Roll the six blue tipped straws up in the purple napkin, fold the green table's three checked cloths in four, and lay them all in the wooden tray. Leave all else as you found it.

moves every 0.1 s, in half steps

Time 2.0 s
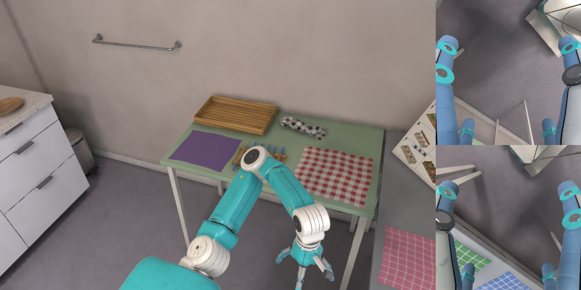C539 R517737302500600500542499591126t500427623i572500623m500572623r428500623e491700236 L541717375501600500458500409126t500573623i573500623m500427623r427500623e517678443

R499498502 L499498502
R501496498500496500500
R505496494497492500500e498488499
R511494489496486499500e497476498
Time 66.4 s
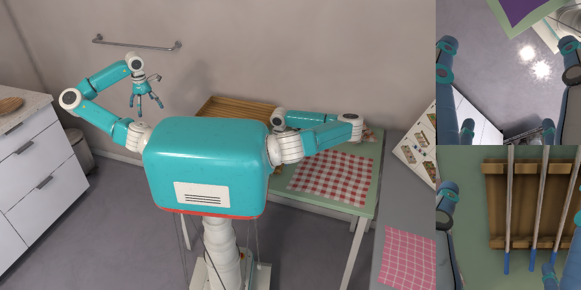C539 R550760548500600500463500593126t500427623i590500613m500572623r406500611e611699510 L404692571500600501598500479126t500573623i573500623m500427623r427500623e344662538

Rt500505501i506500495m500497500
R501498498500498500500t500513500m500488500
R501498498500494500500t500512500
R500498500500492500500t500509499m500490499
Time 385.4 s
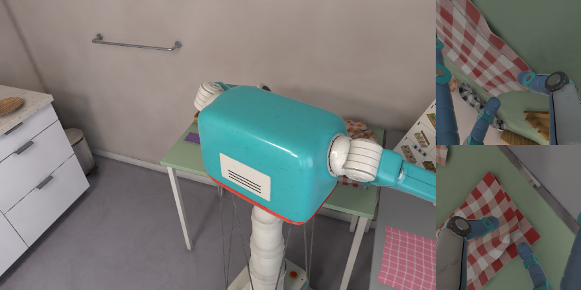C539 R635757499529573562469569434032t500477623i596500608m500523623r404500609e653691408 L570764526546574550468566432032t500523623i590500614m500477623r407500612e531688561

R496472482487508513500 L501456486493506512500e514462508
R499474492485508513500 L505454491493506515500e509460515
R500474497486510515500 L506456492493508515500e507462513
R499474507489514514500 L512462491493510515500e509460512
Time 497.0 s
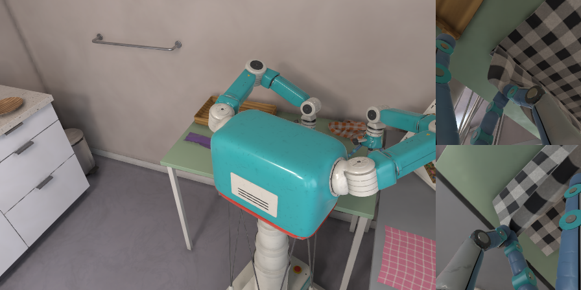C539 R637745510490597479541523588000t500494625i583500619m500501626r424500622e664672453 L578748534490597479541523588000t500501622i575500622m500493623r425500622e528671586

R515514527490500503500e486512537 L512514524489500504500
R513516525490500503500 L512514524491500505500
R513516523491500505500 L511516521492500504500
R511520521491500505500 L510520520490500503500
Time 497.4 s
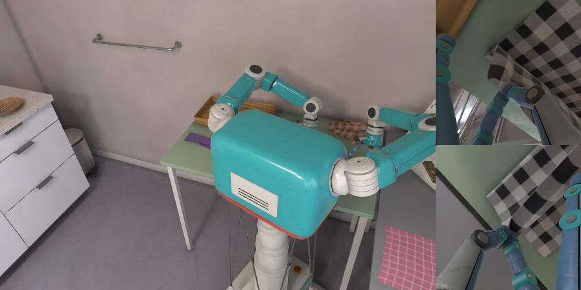C539 R640749515486595472540531586000t500494625i583500619m500501626r424500622e661676461 L580752539487595472540531586000t500501622i575500622m500493623r425500622e527677587

R511520521490500503500 L510520520489500504500
R511520521490500503500 L510520520491500505500
R513522523489500504500 L510520520491500505500
R511522521489500504500 L508520519489500504500
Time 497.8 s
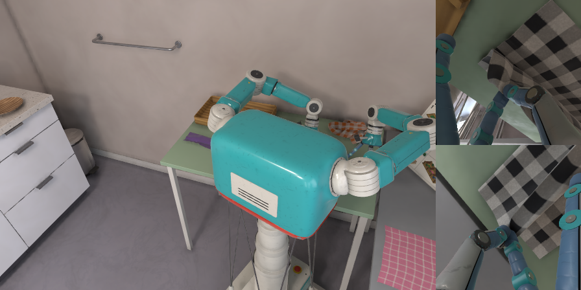C539 R642755520483592464539540583000t500494625i583500619m500501626r424500622e657682469 L583757544483592465539539583000t500501622i575500622m500493623r425500622e527684587

R510522520490500503500 L508522519490500503500
R509524517492500501500 L509522517492500504500
R509526517493500502500 L508522516492500504500e511520493
R508526516493500502500 L508522516493500502500
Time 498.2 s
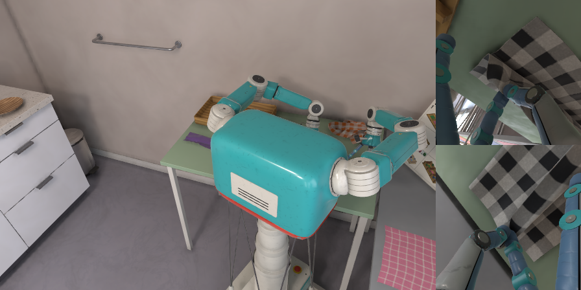C539 R645761525480589459538546580000t500494625i583500619m500501626r424500622e652689477 L585762548480589458538546581000t500501622i575500622m500493623r425500622e529689586

R506524515493500502500 L505520516493500502500
R506520512493498502500 L503518512495500504500
R504516508 L504514508496500502500
R504510505497500500500 L502508507
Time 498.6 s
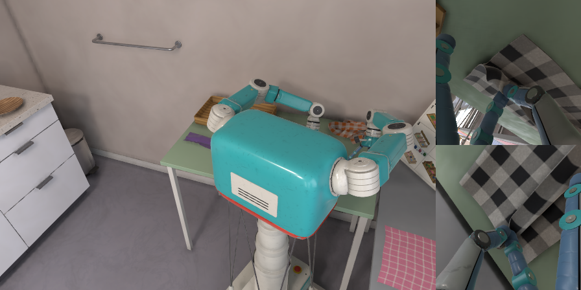C539 R646765527479587455536550579000t500494625i583500619m500501626r424500622e645695483 L586766550479587455537550579000t500501622i575500622m500493623r425500622e530694585

R500502503 L500502503
L498500499500500500500
L498498499
R501498498
hold
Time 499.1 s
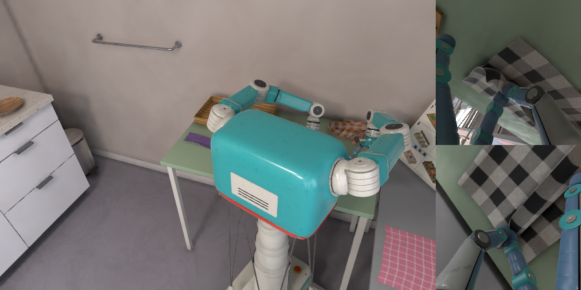C539 R646766528479586455536550578000t500494625i583500619m500501626r424500622e644696484 L586767551479587455537550579000t500501622i575500622m500493623r425500622e530695585

hold
L500498500t500471473m500540456
L500498503t500481482i506500498m500531470r494500497
L500496503t500502496i514500492m500507491r486500492
L500496503t500518501i515500491m500487500r485500491
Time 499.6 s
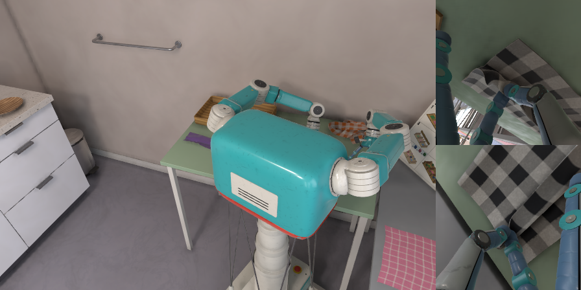C539 R646766528479586454536550578000t500494625i583500619m500501626r424500622e644696484 L587767551479587455536550579000t500503621i581500619m500493622r419500620e530695585

L500498503t500521502m500483501r489500493
L500498503t500518503i510500492m500482503r490500492
L500496503t500507501m500491502
L500496503t500501500
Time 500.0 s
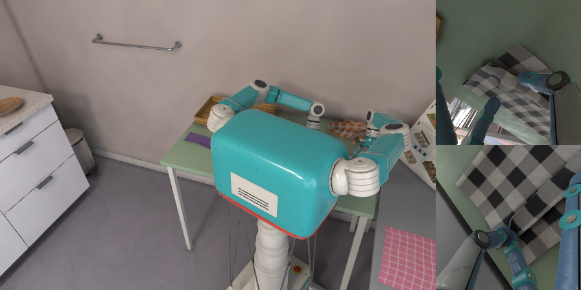C539 R646766527479586454537550578000t500494625i583500619m500501626r424500622e644696484 L587767552479587455536550579033t500524623i594500610m500477623r406500610e530695584

hold
Lt500499500m500501500
hold
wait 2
L501496506
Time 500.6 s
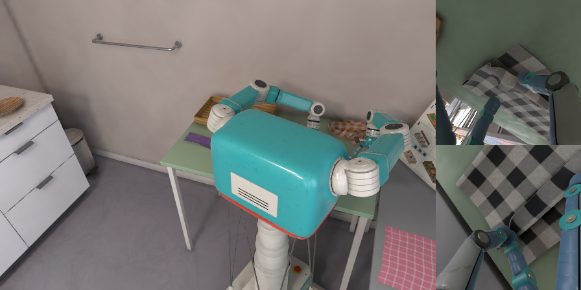C539 R646766527479586454537550578000t500494625i583500619m500501626r424500622e644696484 L587767552479587455537550579032t500523623i596500608m500477623r404500608e530695584

L501496511503500500500
L502494517504500498500
L503492522505500496500
L504490528507500498500
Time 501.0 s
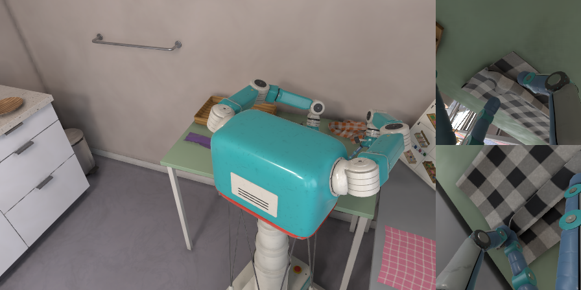C539 R646766527479586454537550578000t500494625i583500619m500501626r424500622e644696484 L588766556480588457537547580032t500523623i596500608m500478623r404500608e530694585

L504490528508500496500
L506488522508498496500
L506486515510496497500
L505484509510496497500
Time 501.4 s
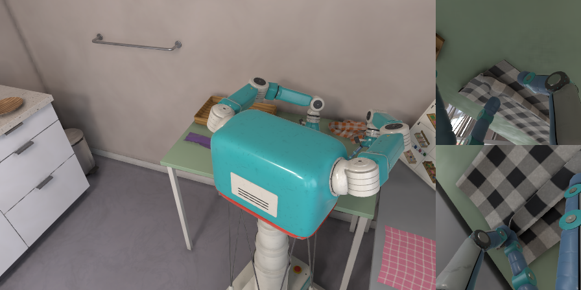C539 R646766528479586454537550578000t500494625i583500619m500501626r424500622e644696484 L589764562482591462537542583032t500523623i596500608m500478623r404500608e530692585

L506482505510496497500e502476501
L505482504512494497500
R498496499 L506482502512494497500
L506484502508494499500
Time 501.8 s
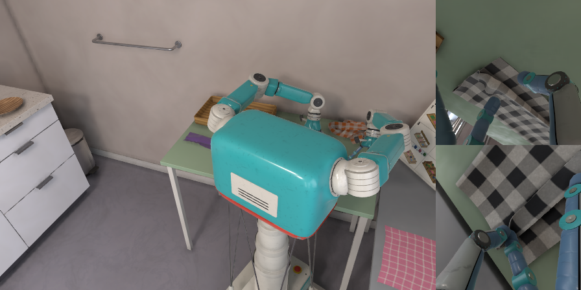C539 R646766527479586454537550578000t500494625i583500619m500501626r424500622e644696484 L591761563486594469535534587032t500523623i596500608m500478623r404500608e530687586

L504486501508492499500
L506486499508492499500
L505486496506490499500
L504488495504490501500
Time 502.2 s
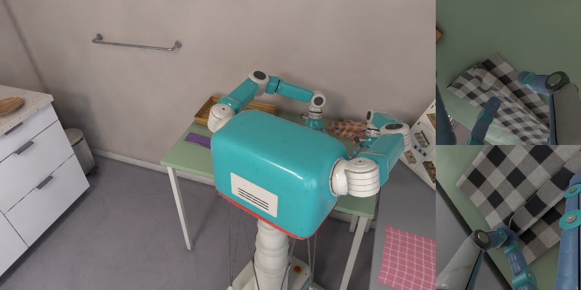C539 R646766528479586454537550578000t500494625i583500619m500501626r424500622e644696484 L592759563488596474530529591032t500523623i596500608m500478623r404500608e530684586

L505488496507490501500
L506488495507490501500
L505488494506488499500
L504488495506488499500
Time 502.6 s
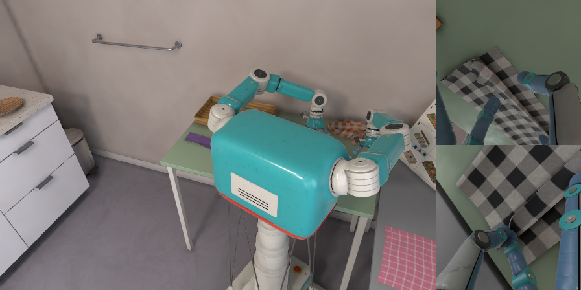C539 R646766528479586454537550578000t500494625i583500619m500501626r424500622e644696484 L594756562490597477521524595032t500523623i596500608m500478623r404500608e531682585

L505488496504490501500
L506488495504490501500
L505488494507490501500
L504488495507490501500
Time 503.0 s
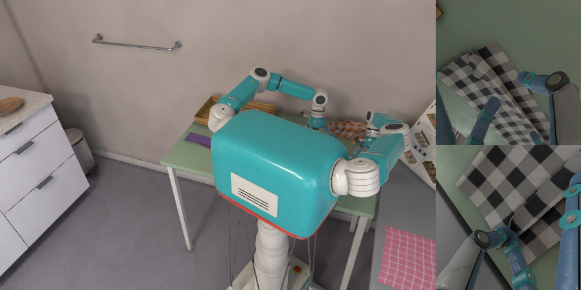C539 R646766528479586454536550578000t500494625i583500619m500501626r424500622e644696484 L595755562492598480514521597032t500523623i596500608m500478623r404500608e532679584

L504488495506490499500
L505488496506490499500
L505488496504488501500
L504490495504490501500
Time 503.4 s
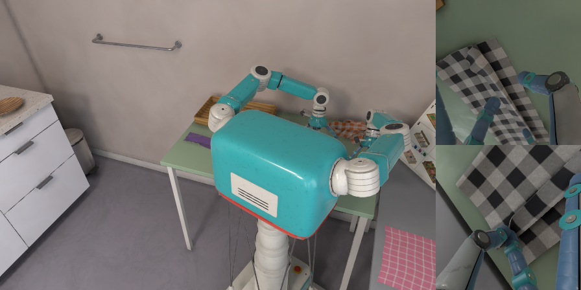C539 R646766528479586454537550578000t500494625i583500619m500501626r424500622e644696484 L596753561493599484506516598032t500523623i596500608m500478623r404500608e532677584

L504490495506492499500e508482493
L504492495504494501500e505486494
L502492497503496500500
hold
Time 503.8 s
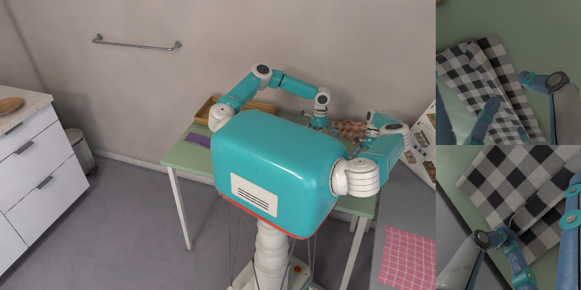C539 R646766527479586454536550578000t500494625i583500619m500501626r424500622e644696484 L597751561494599487500513599032t500523623i596500608m500478623r404500608e533675583

hold
hold
R498496499502498501500 L500498497502496501500
R498498499503496500500 L504498495502494501500
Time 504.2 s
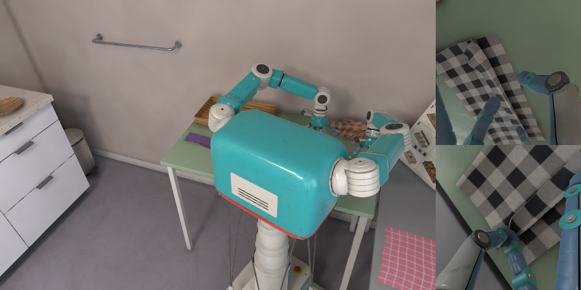C539 R646766528479587455536550579000t500494625i583500619m500501626r424500622e644696484 L598751561494599487500513599032t500523623i596500608m500478623r404500608e534675582

R500496497506494499500 L506498492503490500500
R500496497507492501500 L507498491503488500500
R498496499507492501500 L509498492503486500500
R498496499507490501500 L510500490503484500500
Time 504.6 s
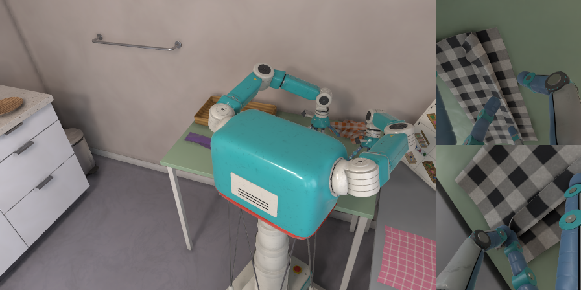C539 R646766527481588457532547582000t500494625i583500619m500501626r424500622e646695482 L599751559495599489492511599032t500523623i596500608m500478623r404500608e535674581

R501494498510490500500 L510500490503484500500
R500494497510490500500 L510498490504484498500
R500496497509490502500 L510498490504484498500
R498496499507490501500e508488493 L509500489504486501500
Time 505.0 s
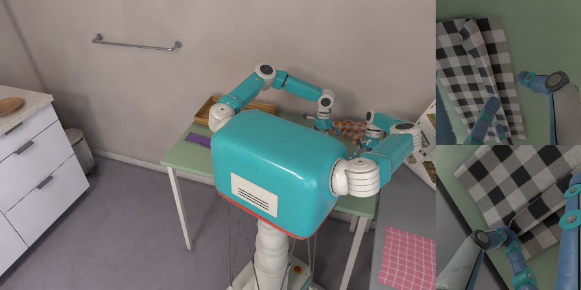C539 R646765527484591463525540588000t500494625i583500619m500501626r424500622e650693479 L602752557497600491478508597032t500523623i596500608m500478623r404500608e537674580

R498496499508490499500 L510500490504486501500
R500496497510490500500 L511500489503484500500
R498496496509488502500 L510498490503484500500
R500496497509488502500 L510498490504484498500
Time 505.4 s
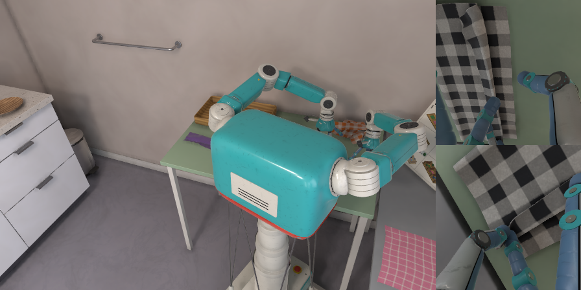C539 R646765527487594468517534592000t500494625i583500619m500501626r424500622e652690476 L605752555498600493467506594032t500523623i596500608m500478623r404500608e540674577

R498496499509490502500 L511500489504484498500
R500496497510490500500 L510500487504484501500
R500496497508490499500 L510498490504484501500e515490484
R498496499509490502500 L510498490503484500500
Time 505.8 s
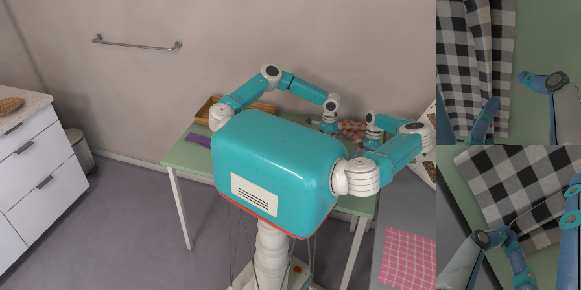C539 R646765527489596473511529595000t500494625i583500619m500501626r424500622e654689473 L607753553499600496457503590032t500523623i596500608m500478623r404500608e543673574

R498496499509490502500 L510498490503484500500
R500496497508490499500 L510500490503484500500
R500496497508490499500 L510500490506484499500
R500496497510488500500 L510500490506484499500
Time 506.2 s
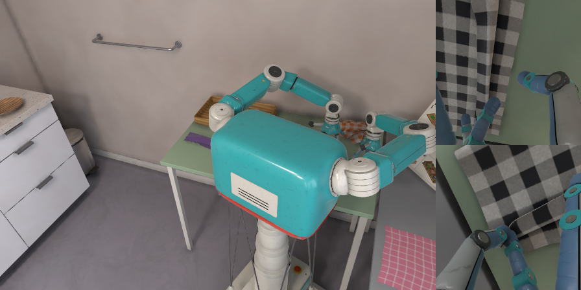C539 R647765527491597479503522598000t500494625i583500619m500501626r424500622e656688470 L610753551500600499445501583032t500523623i596500608m500478623r404500608e545672572

R498496499510488500500 L509504489503486500500
R500496497508488499500 L509506492500486500500
R498498499508486499500 L509508492500486500500
R498498499508486499500 L507510491500486500500
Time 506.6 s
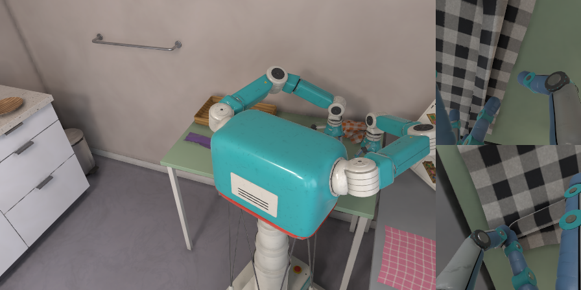C539 R647765527493599485493515599000t500494625i583500619m500501626r424500622e658687467 L612755549500600500436500577032t500523623i596500608m500478623r404500608e548674569

R500496497508486499500 L506510492500484500500
R500496497507486498500 L508510493500484500500
R498498499507486498500 L509510492500486500500
R500498497510486497500e505490494 L509508492500486500500
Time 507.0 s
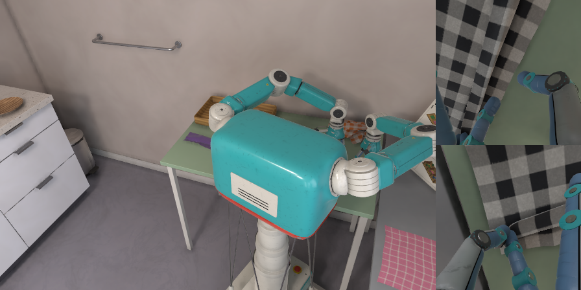C539 R647765527496599490483509598000t500494625i583500619m500501626r424500622e660686465 L614758548499600500427500569032t500523623i596500608m500478623r404500608e550676567

R498496496508486499500 L509508492500486500500
R498496499508486499500 L507508491501486498500
R500498497508486499500 L506510492501486498500
R500496497507486498500 L508510493500486500500
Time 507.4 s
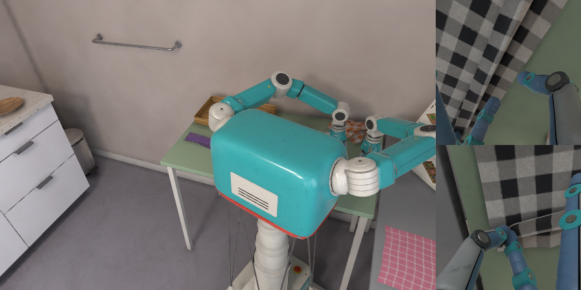C539 R647765527498600496472503596000t500494625i583500619m500501626r424500622e661685463 L616760546500600500420500560032t500523623i596500608m500478623r404500608e552678565

R498496499507488498500 L508516493500488500500
R498498499507490498500 L505522494500490500500
L502526497
L500528500
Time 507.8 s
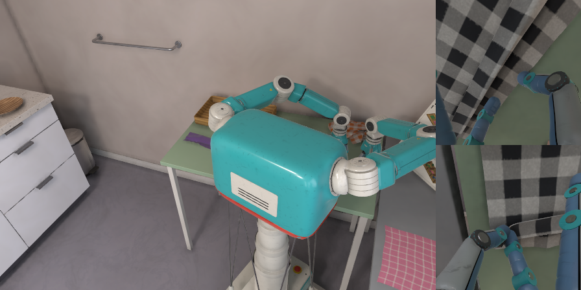C539 R647765527500600500466500594000t500494625i583500619m500501626r424500622e662684461 L617765545500600500416500554032t500523623i596500608m500478623r404500608e553682563

L498526499
L498518499
L498506499e504498495
L498500499e502496497
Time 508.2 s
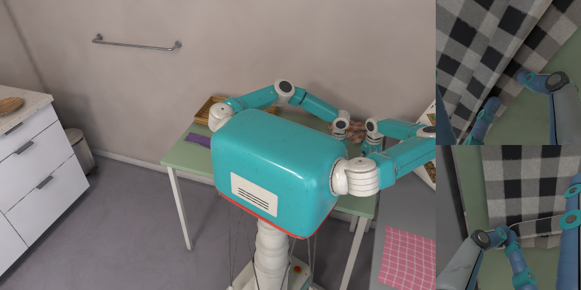C539 R647765527500600500466500594000t500494625i583500619m500501626r424500622e662685461 L617770545500600500416500554032t500523623i596500608m500478623r404500608e554685562

hold
hold
hold
L498500499
L498502499
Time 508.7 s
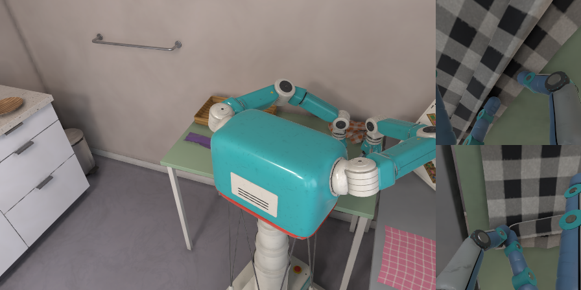C539 R647765527500600500466500594000t500494625i583500619m500501626r424500622e662685461 L617770545500600500416500554032t500523623i596500608m500478623r404500608e554685562

L498504499
L500504497
L500504497
L498504499
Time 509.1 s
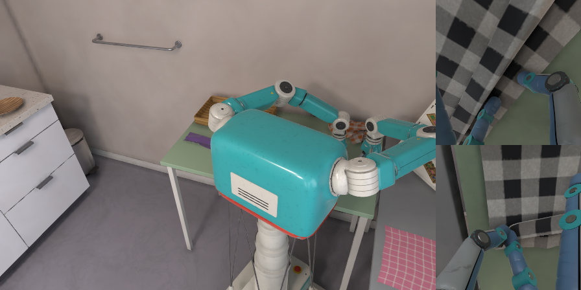C539 R647764527500600500466500594000t500494625i583500619m500501626r424500622e662685461 L617771545500600500416500554031t500523623i596500608m500478623r404500608e554686561

Lm500499500
L498504499
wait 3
Lt500495500m500504500
hold
Lm500504500
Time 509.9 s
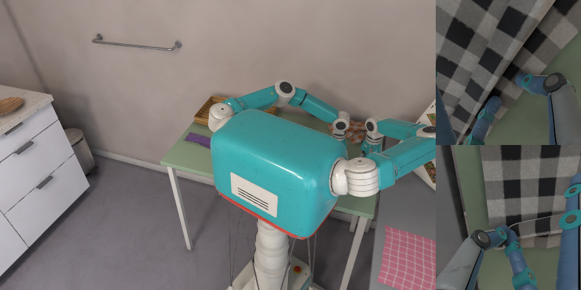C539 R647765527500600500466500594000t500494625i583500619m500501626r424500622e662685461 L617771546500600500416500554025t500519623i596500608m500480623r404500608e554686561

Lt500496500m500504500
Lt500496500m500504500
Lt500496501m500504501
Lt500496501m500504501
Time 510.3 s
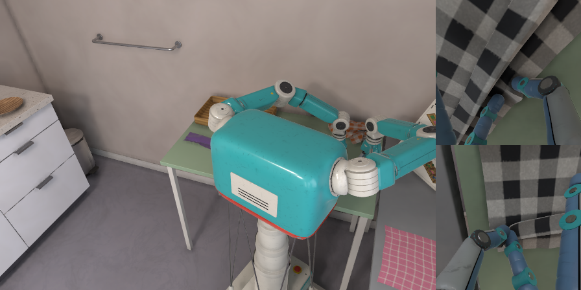C539 R647765527500600500466500594000t500494625i583500619m500501626r424500622e662685461 L617772546500600500416500554017t500514623i596500608m500484623r404500608e554686561

L497504498t500496500m500504500
Lt500495500m500505500
Lt500496500m500505500
Lt500496500
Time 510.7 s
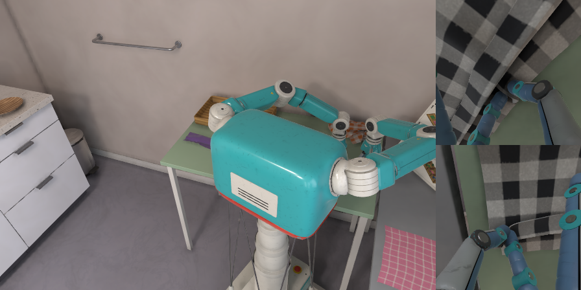C539 R647765527500600500466500594000t500494625i583500619m500501626r424500622e662685461 L617772545500600500416500554005t500508623i596500608m500489623r404500608e554686561

Lt500496500m500504500
Lt500496500m500505500
Lt500499499m500502499
Lt500486491i497500503m500521487r502500502
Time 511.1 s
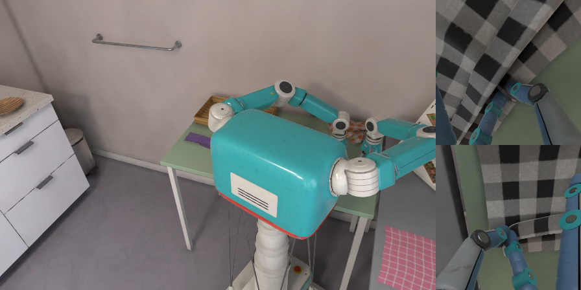C539 R647764527500600500466500594000t500494625i583500619m500501626r424500622e662685461 L617771545500600500416500554002t500506624i596500608m500491624r404500608e554686561

L498504499t500474480i496500504m500535469r504500503
Lt500468471i495500504m500541455r505500504
Li495500504r505500504
L497504498t500469472i495500504r505500504
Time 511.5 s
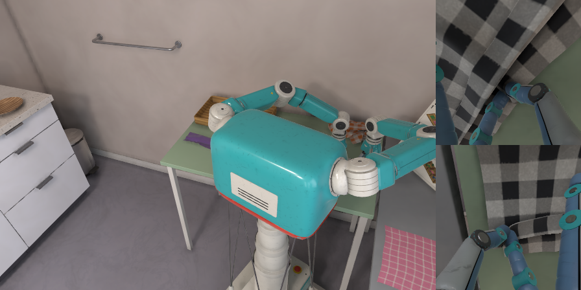C539 R647764527500600500466500594000t500494625i583500619m500501626r424500622e662685461 L617771546500600500416500554000t500505623i591500613m500493623r409500612e554686561

Li495500504r505500504
Li494500504r506500504
Lr506500504
Li496500502r506500503
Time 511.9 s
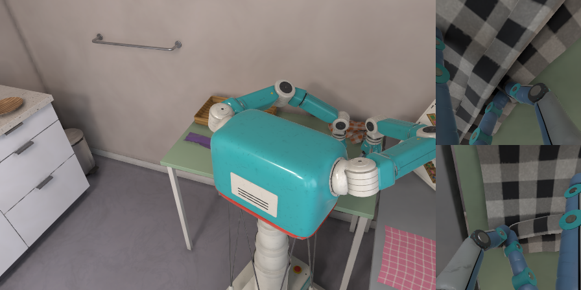C539 R647764527500600500466500594000t500494625i583500619m500501626r424500622e662685461 L617771546500600500416500554000t500505623i585500617m500492623r415500617e554686562

Li495500503r506500503
Li495500503r506500503
Li495500503r505500503
Lr504500502
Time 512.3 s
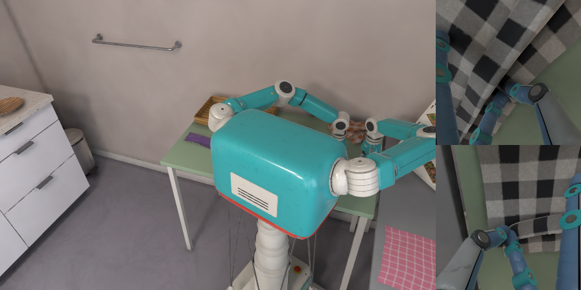C539 R647764527500600500466500594000t500494625i583500619m500501626r424500622e662685461 L617771546500600500416500554000t500505623i580500620m500492623r421500620e554686562

hold
hold
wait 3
R500498500499500502500
R502498501496500502500
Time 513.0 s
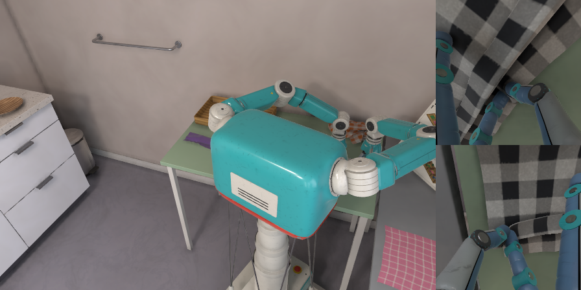C539 R647765527499600499466500594000t500494625i583500619m500501626r424500622e662685461 L617771546500600500416500554000t500505623i578500621m500492623r424500622e554686562

R502498504496500502500
R502496507495500504500
R502496507492500504500
R504498508492500504500
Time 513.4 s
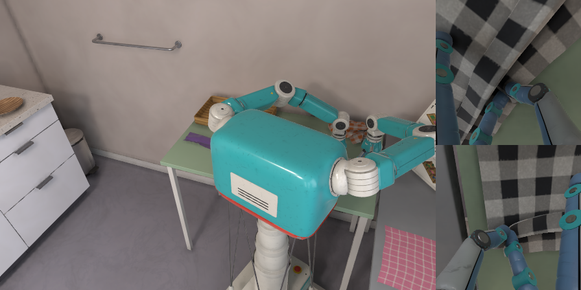C539 R647764529497600495466504594000t500494625i583500619m500501626r424500622e660686464 L617772546500600500416500554000t500505623i578500621m500492623r424500622e554686562

R504498508493500502500
R504500508493500502500
R505500506490500503500
R504498508492500504500
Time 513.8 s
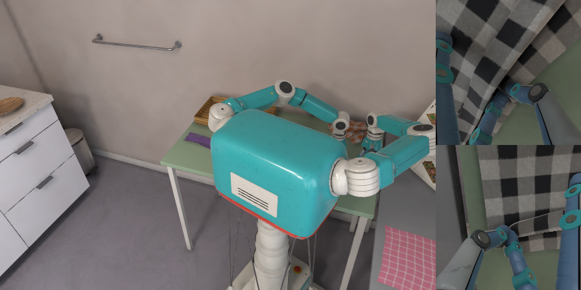C539 R649765531494599488466510593000t500494625i583500619m500501626r424500622e658687468 L617772546500600500416500554000t500505623i578500621m500492623r424500622e554686562

R504500508492500504500
R502504507492500504500
R502504507492500504500
R502504507492500501500
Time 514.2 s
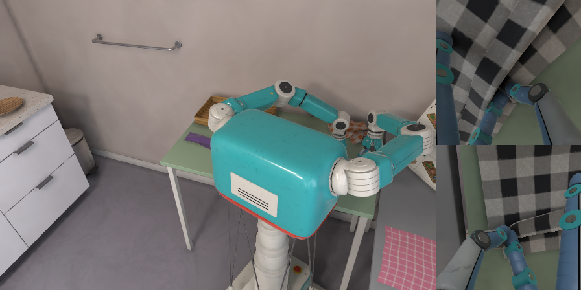C539 R649766532491598482465514593000t500494625i583500619m500501626r424500622e655690472 L617771546500600500416500554000t500505623i578500621m500492623r424500622e554686562

R501504506493500502500
R502502504493500502500
R502500504496500502500
R500500503496500502500
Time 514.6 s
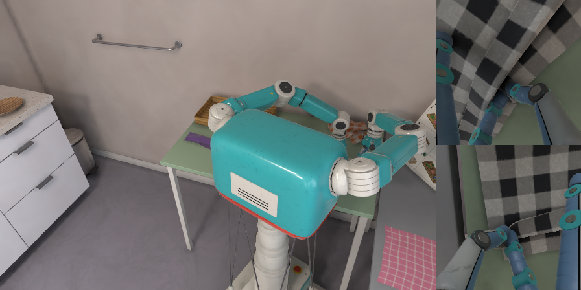C539 R650767533489597478465517592000t500494625i583500619m500501626r424500622e652692476 L617771546500600500416500554000t500505623i578500621m500492623r424500622e554686562

R500500500
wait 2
Rt500535469i503500498m500452446
Rt500525479i504500497m500463465r495500497
Rt500502494i509500493m500484485r486500492
